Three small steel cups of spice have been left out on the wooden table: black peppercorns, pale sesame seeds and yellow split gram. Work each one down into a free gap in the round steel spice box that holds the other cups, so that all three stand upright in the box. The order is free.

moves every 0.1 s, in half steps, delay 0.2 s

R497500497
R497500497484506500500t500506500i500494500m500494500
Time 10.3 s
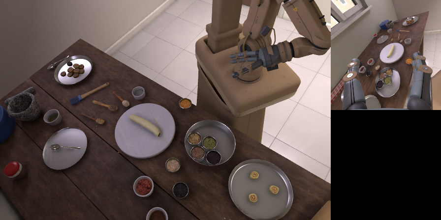C556 R535636375405531501514540590106t500437622i510562623m490562623e560594411

R500500498459514502500t500512500i500489500m500489500
R500502498435522502500i500489500m500489500
R499502496414528500500t500510499i500490499m500490499
R497500497402532501500t500507499i500490499m500490499
R497500497398532502500t500506500i500496500m500496500
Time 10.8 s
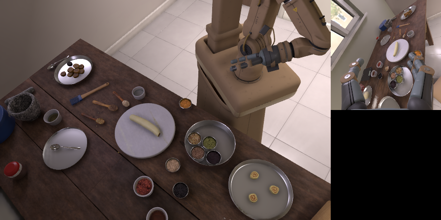C556 R535637375405531501527581552085t500450622i510549623m490549623e560594411

R498500499398532504500t500505500i500495500m500495500
R500500498400534502500t500498501i500496500m500496500
R499500496400534502500t500510501i500486500m500486500
R497500497398532502500t500501500i500499500m500499500
R497500497398532502500t500504500i500497500m500497500
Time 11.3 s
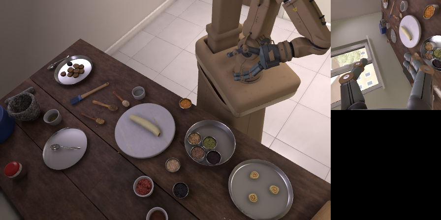C556 R535636375405531501528589464073t500454623i510541623m490541623e560594411

R500500498398534502500t500499499i500505500m500505500
R500502498398534502500
R497502497398532502500
R497500497400532502500
R497500497400532502500
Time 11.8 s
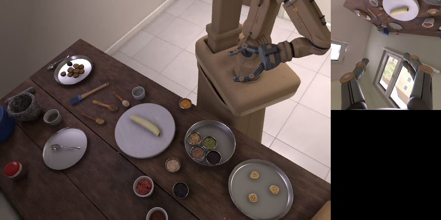C556 R535637375405530501505519402070t500457622i510542623m490542623e560594411

R499500496398532502500
R500500498398534502500
R498500499398534502500
R497500497398532502500
R499502496398532502500
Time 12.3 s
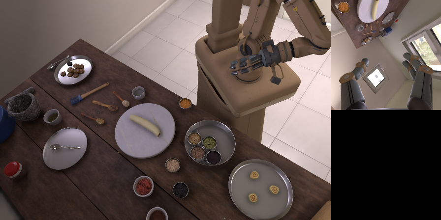C556 R535636376405531501477431431071t500457622i510542623m490542623e560594412

R499502496400532502500
R497500497410530501500
R498500499426524501500
R487502499444522497500
R470504497460520487500
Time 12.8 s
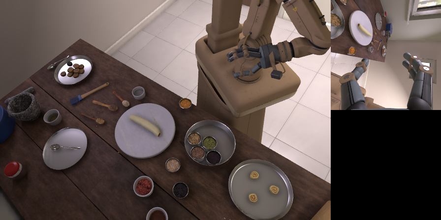C556 R535636375405531501470406515071t500457622i510542623m490542623e560594412

R456504498469518481500
R453504503472516480500
R452506506472516480500
R449508508471516480500
R448508513471516482500
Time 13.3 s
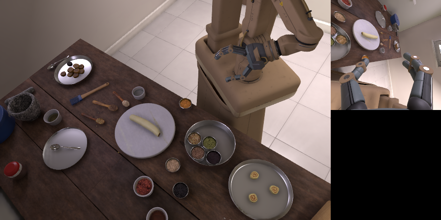C556 R524638376412547505461422549071t500457622i510542623m490542623e556594420

R448508515473516482500
R451508518472516480500
R453508520472516480500
R454508523472516480500
R457508525471516480500
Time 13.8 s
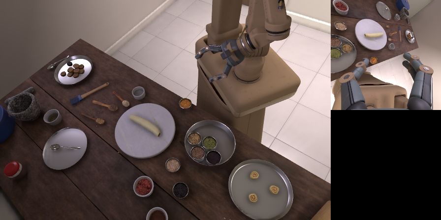C556 R511641381423564504459446574071t500457622i510542623m490542623e562597431

R459508526471516482500
R460508528473516482500
R462508530472518480500
R464506529472518480500
R468506528473518482500
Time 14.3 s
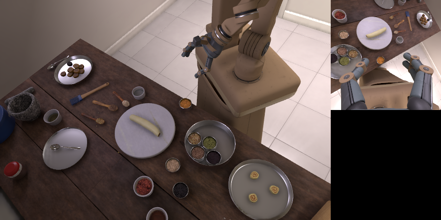C556 R500643389437578496465477591071t500457622i510542623m490542623e576598427

R472506527471518482500
R480504517478512487500
R491500506490506494500
hold
hold
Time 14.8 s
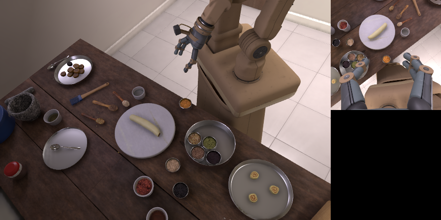C556 R495644395447584486475500597071t500457622i510542623m490542623e576596417

hold
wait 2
R499502494
R496502493
hold
R499500496
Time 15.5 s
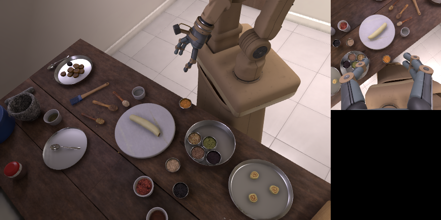C556 R495644395447584486475500597071t500457622i510542623m490542623e576596417

hold
hold
R500506498e500506500
R500516498e500516500
R499526496e500526500
R497536497e500536500
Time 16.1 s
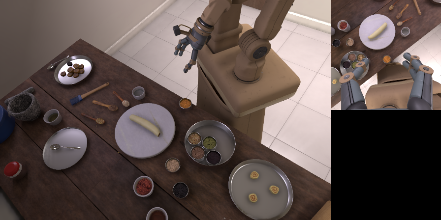C556 R495646395447584486475500597071t500457622i510542623m490542623e576598417

R497544497e500542498
R500552498e500544500
R500550498e500542500
R499546496e500540500
R499540496e500540500
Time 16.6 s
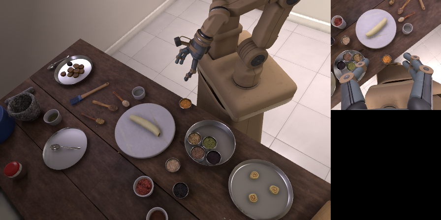C556 R494658395447584486475500597071t500457622i510542623m490542623e576609417

R500540498e500540500
R500538498e500540500
R499540496e500540500
R499540496e500540500
R500542498e500540500
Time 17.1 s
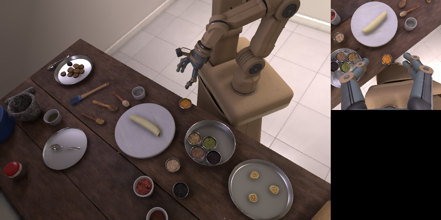C556 R495669395447584486475500597071t500457622i510542623m490542623e576619417

R500540498e500540500
R500540498e500540500
R497538497e500540500
R497538497e500540500
R500540498e500540500
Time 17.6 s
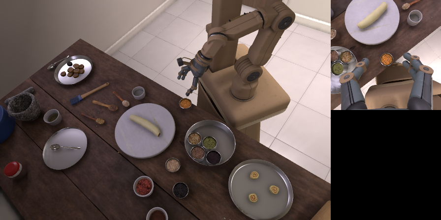C556 R494680395447584486475500597071t500457622i510542623m490542623e575630417

R500540498e500540500
R499540496e500540500
R499542496e500540500
R500540498e500540500
R500538498e500540500
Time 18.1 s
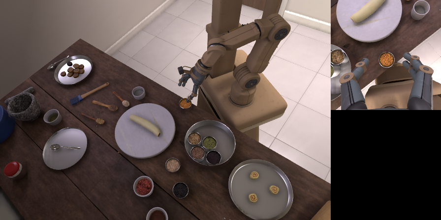C556 R494691395447584486475500597071t500457622i510542623m490542623e575641417

R500534498e500540500
R500526498e500540500
R500516498e500526500
hold
hold
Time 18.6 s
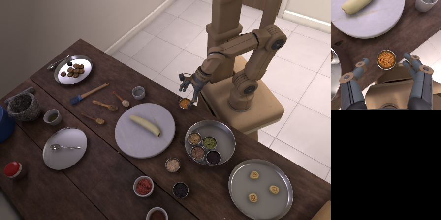C556 R495699395447584486475500597071t500457622i510542623m490542623e576651417

hold
hold
R493520498
R489538497
R493540496
R497536497t500504500i500497500m500497500
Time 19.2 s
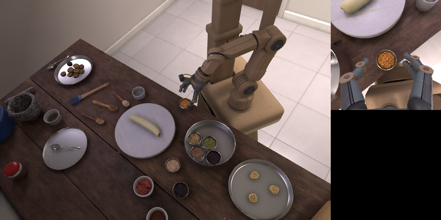C556 R494702395447584486475500597071t500457622i510542623m490542623e574651417

R498532499t500510500i500492500m500492500
R500528498t500513500i500488500m500488500
R500516498t500510500i500488500m500488500
Ri500495500m500495500
Rt500498500i500495500m500501500
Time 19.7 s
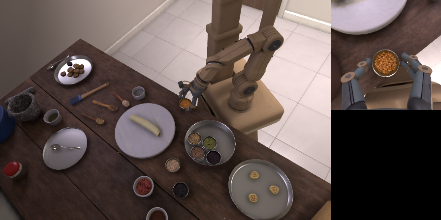C556 R493711394447584486475500597054t500466622i510534623m490534623e573650416

Rt500503500i500499500m500498500
Rt500507499i500496499m500494499
Rt500511498i500494499m500492499
hold
Rt500511498i500493499m500492499
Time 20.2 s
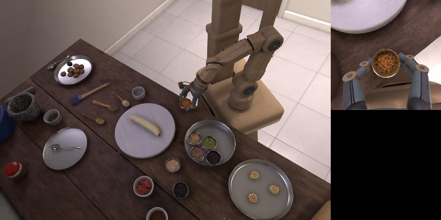C556 R493711395447584486475500597051t500467622i510531623m490533623e573650416

R499496496m500491499
R502476493
R507454486500502500500
R517438467500508498500
R530432445501512496500
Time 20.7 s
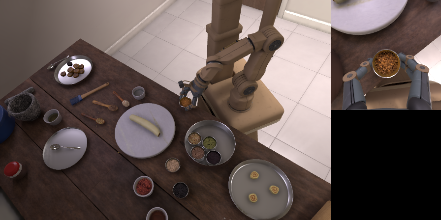C556 R494704393447584487476500597049t500468622i510531623m490533623e574651417

R542448426501516496500
R551470412501516496500
R557488404499516496500
R558498401499516496500
R558502401499516494500
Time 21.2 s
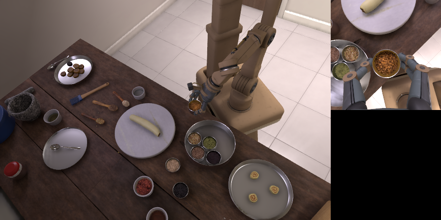C556 R508694372448586496491500600049t500468622i510531623m490533623e565650421

R558504401499516494500
R558504401499516494500
R556504402499516494500
R550514416499514494500
R539524433499510496500
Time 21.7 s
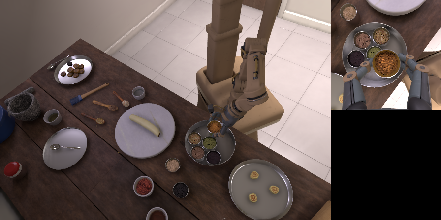C556 R524694346452588503507500600049t500468622i510531623m490533623e557650399

R522518462499506496500
R507508486
hold
hold
hold
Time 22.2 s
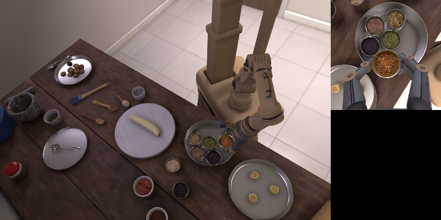C556 R528697340453588505511500599049t500468622i510531623m490533623e558653390

hold
R500500498
R500508498500502500500
R497520497500506502500
R497528497
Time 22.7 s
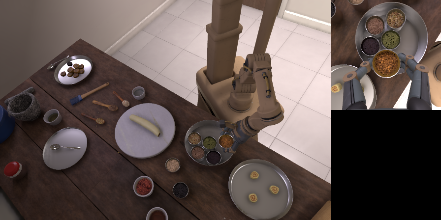C556 R528698340454588505512500599049t500468622i510531623m490533623e558653390

R497532497502502500500
R500530498
R500528500
R500524500
R500520498
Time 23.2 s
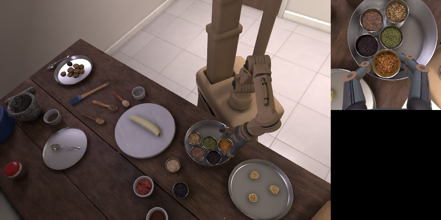C556 R528706340453588507514499599049t500468622i510531623m490533623e558654389

R500516498
R498512499
R498508499
hold
hold
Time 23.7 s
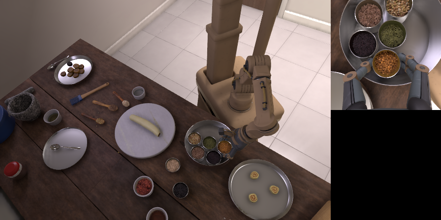C556 R527710340453588507514499599049t500468622i510531623m490533623e558654388

hold
hold
Rt500507499i500494499m500494499
Rt500502500i500498500m500498500
Rt500499500i500501500m500501500
R500502498t500499500i500502500m500501500
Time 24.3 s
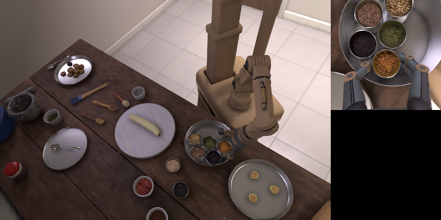C556 R527710340453588507514500599050t500468622i510531623m490533623e558654388

Rt500498500i500502500m500502500
Rt500498500i500503500m500503500
Rt500497500
hold
Rm500499500
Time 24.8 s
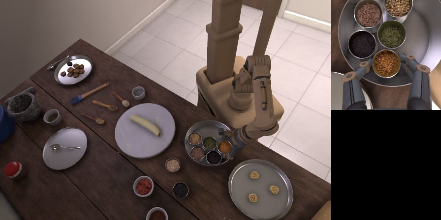C556 R528710340453588507514500599054t500466622i510533623m490535623e558654388

Rt500498500m500499500
R500498498
R500488498
R500478500i500501500
R500468500t500501500
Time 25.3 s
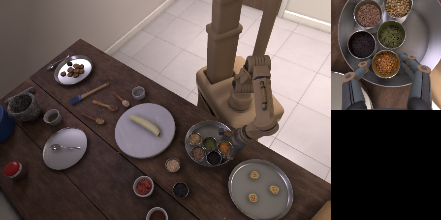C556 R528709340453588507514499599058t500463622i510534623m490536623e558654388

R495460497500498500500
R484454485500486502500
R471454474499474504500t500497500i500504500m500503500
R458470465499466506500t500493500i500507500m500507500
R449486459499462506500i500507500
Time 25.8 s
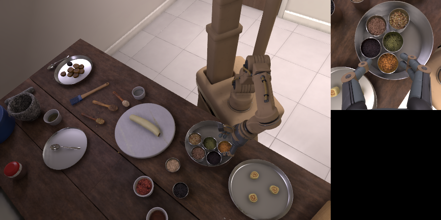C556 R525698337452588502504500600058t500463622i510535623m490536623e557654388

R446496456499462506500
R445498454499462506500
R445500454498462507500
R445500454498462507500
R445500454497462505500
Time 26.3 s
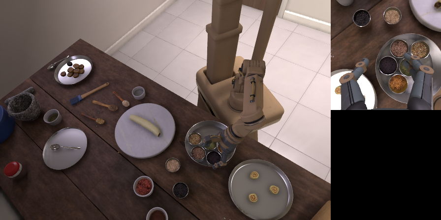C556 R511696325450585484469499595071t500457622i510542623m490542623e552656385

R445502454495462505500
R445502454495460505500
R445502454495460505500
R445506454495462505500
R448512455495462503500
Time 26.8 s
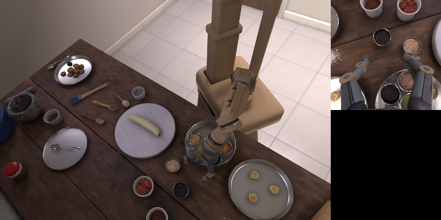C556 R495696311457582463435500576071t500457622i510542623m490542623e543662379

R453522460495464503500
R461530468495468503500
R479520480497480503500
hold
hold
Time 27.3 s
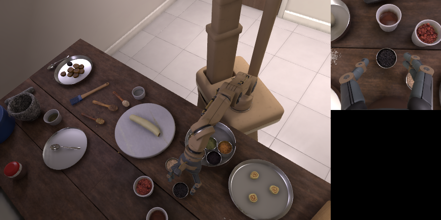C556 R486701303466580450417500556071t500457622i510542623m490542623e533672373

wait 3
R500500500
hold
hold
R500502498
R497516495
R494528491
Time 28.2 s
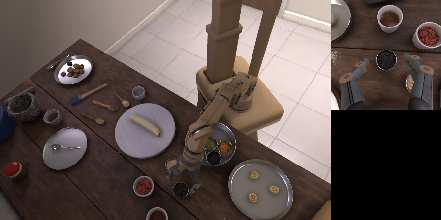C556 R486701303466580450417500556071t500457622i510542623m490542623e533672374

R496534491
R497532495t500505500i500497500m500497500
R500528498t500511500i500491500m500492500
R500522498t500514500i500488500m500488500
R501514498t500509500i500488500m500488500
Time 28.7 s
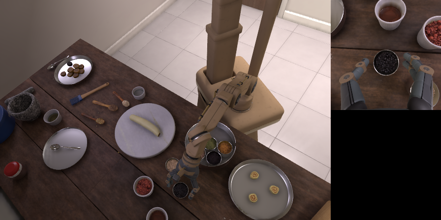C556 R485709302466580450417500556065t500460622i510540623m490540623e533672374

Rt500505500i500495500m500495500
Rt500499500i500499500m500499500
Rt500504500i500497500m500497500
Rt500508498i500494499m500494499
Rt500510498i500492499m500492499
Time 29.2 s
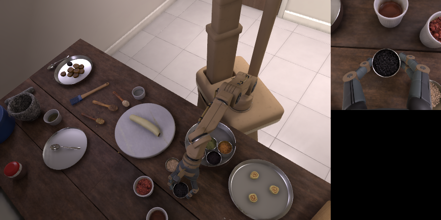C556 R485711302466580450417500556051t500467622i510532623m490533623e534672374

Rt500510498i500492499m500492499
R500500500t500510498m500492499
Ri500492499
hold
R500496500
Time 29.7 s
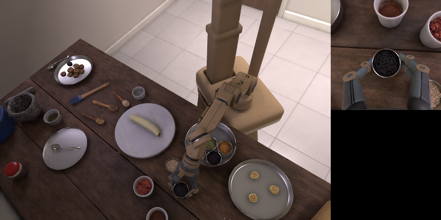C556 R485711302466580450417500556049t500469622i510531623m490532623e534671374

R502480501
R506458507502500500500
R517442519503502497500
R529436534503506497500
R543446551503506497500
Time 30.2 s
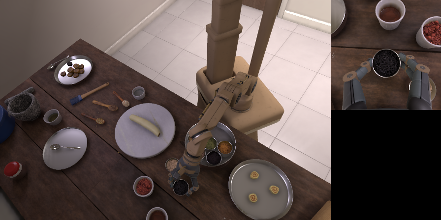C556 R487701305467581452418500557049t500469622i510531623m490532623e534671374

R555462565505506497500
R563480573507508496500
R566494577507508494500
R565502579507506494500
R564502577507506494500
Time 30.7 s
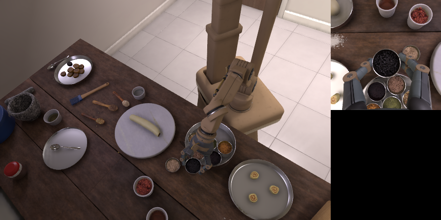C556 R502694324466584457422500563049t500469622i510531623m490532623e547654392

R566502577507506494500
R566504577507506494500
R564504575507508494500
R561504574507508494500
R552514563507506494500
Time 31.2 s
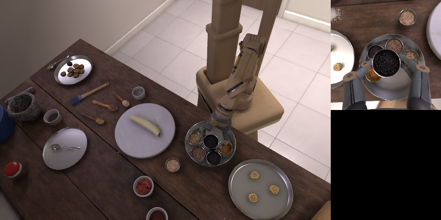C556 R520694345466587463426500567049t500469622i510531623m490532623e559649413

R540522548
R523518525503502497500
hold
hold
hold
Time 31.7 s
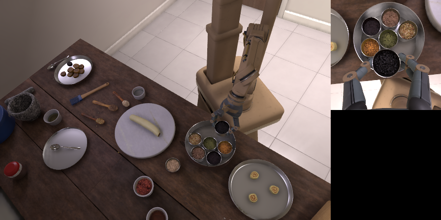C556 R527697354467588466428500569049t500469622i510531623m490532623e563650424

hold
hold
R503514495502504500500
R505528495502508500500
R503536495
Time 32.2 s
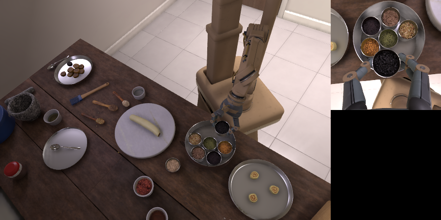C556 R527698354467588467429500570049t500469622i510531623m490532623e563650423

R501534496
R501524487
R501514477
R499514486
R498516499
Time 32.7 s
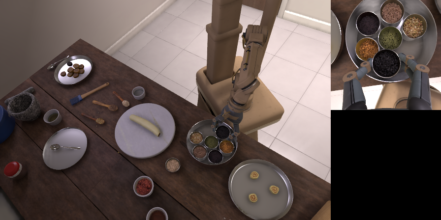C556 R528705352467589468430500572049t500469622i510531623m490532623e562649420

R497516503
R498516500
R500512498
R500508498
R498506499
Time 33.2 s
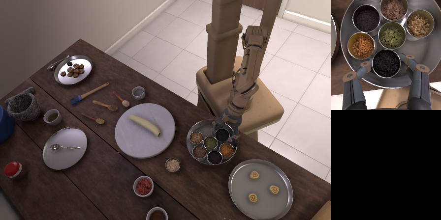C556 R528709352466588468430500572048t500469622i510530623m490532623e562649420

hold
hold
hold
hold
hold
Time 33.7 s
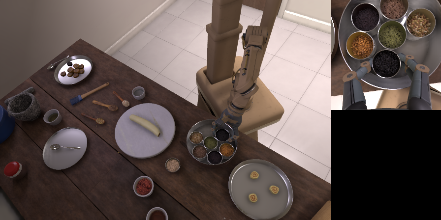C556 R527710352467588467430500572048t500469622i510530623m490532623e562649420

Rt500510499m500491499
Rt500508499i500494500m500493499
Rt500502500i500499500m500497500
R499504496t500497500i500504500m500502500
Rt500495500i500505500m500503500
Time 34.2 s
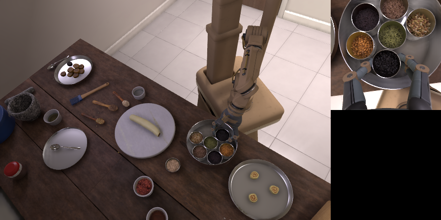C556 R527710352467588467430500572049t500468622i510530623m490533623e562649420

Ri500505501m500503500
hold
Rm500501500
hold
R500500498
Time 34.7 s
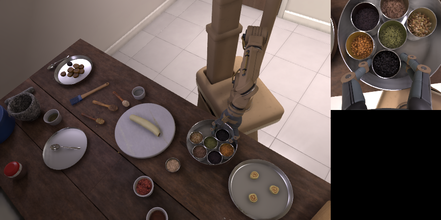C556 R527710352467589468430500572057t500464622i510536624m490535623e562649420

hold
R500494498
R500482498
R500472498
R498464499
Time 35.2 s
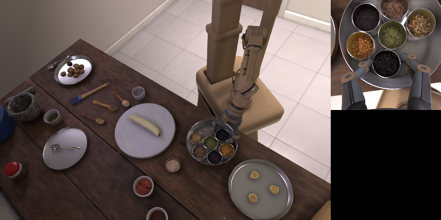C556 R528708352467589468430500572058t500464622i510536624m490535623e562649420

R487456491
R469450483498500500500
R445462470499498502500t500494500i500506499m500506500
R426480458497498505500t500493500m500507500
R414492453497498505500
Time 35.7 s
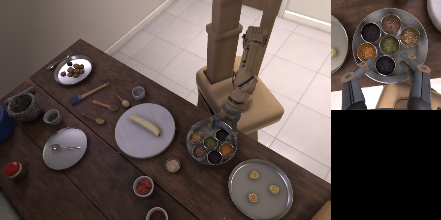C556 R521697349467588467430500571059t500463622i510536624m490536623e561649416

R408498452497498505500i500503500
R408500452497498505500
R408502452495498505500
R410504452495498505500
R412508451495498505500
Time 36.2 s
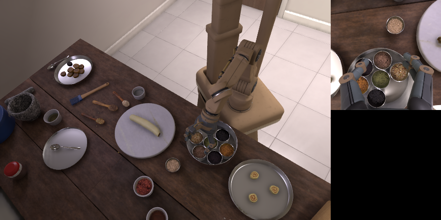C556 R495696335465586464428500570071t500457622i510542623m490542623e549651399

R422518457
R438528466497498505500
R459526477
hold
hold
